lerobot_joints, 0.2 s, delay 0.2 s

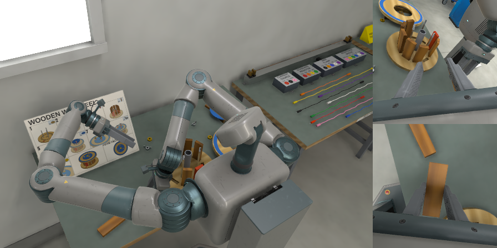R joints 106 -13 -101 125 -105 67 -107, 313 201 956, 17 26 -95, 93 -35 7, 41. L joints 84 49 -80 90 147 -95 -47, 502 185 1088, -60 -64 -49, -78 31 55, 58. Torso joints 699. Base. Camera -363 559 2115, 57 -43 -69, -54 -84 8
{"right_j1.pos": 105.9, "right_j2.pos": -12.9, "right_j3.pos": -101.2, "right_j4.pos": 125.1, "right_j5.pos": -105.0, "right_j6.pos": 67.0, "right_j7.pos": -106.9, "right_grip.pos": 32, "left_j1.pos": 84.0, "left_j2.pos": 48.7, "left_j3.pos": -79.8, "left_j4.pos": 89.9, "left_j5.pos": 146.8, "left_j6.pos": -94.9, "left_j7.pos": -47.4, "left_grip.pos": 45, "t1.pos": 698.7, "forward.pos": 0.0, "left.pos": 0.0, "turn_left.pos": 0.0}

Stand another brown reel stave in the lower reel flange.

{"right_j1.pos": 112.6, "right_j2.pos": -4.2, "right_j3.pos": -95.3, "right_j4.pos": 132.7, "right_j5.pos": -110.1, "right_j6.pos": 78.7, "right_j7.pos": -73.9, "right_grip.pos": 23, "left_j1.pos": 90.6, "left_j2.pos": 43.9, "left_j3.pos": -91.6, "left_j4.pos": 86.7, "left_j5.pos": 153.1, "left_j6.pos": -102.8, "left_j7.pos": -15.8, "left_grip.pos": 27, "t1.pos": 698.3, "forward.pos": 0.0, "left.pos": 0.0, "turn_left.pos": 0.0}
